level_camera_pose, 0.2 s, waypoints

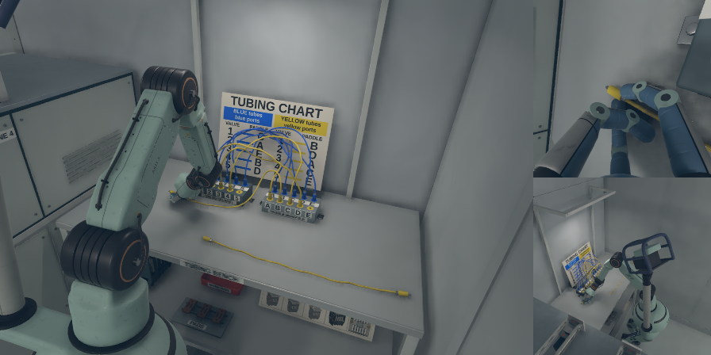R -301 695 1087, -56 65 52, 48 76 -44, 17, tips 0 28 103, 10 0 143, -12 0 144. Base. Camera 712, 2 49 87, 100 -4 0
R425674522444565552548576456017t500500500i500500500m500500500 B500500500

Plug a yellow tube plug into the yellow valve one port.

R425674522444565552548576456003t500500497i485499492m515499492
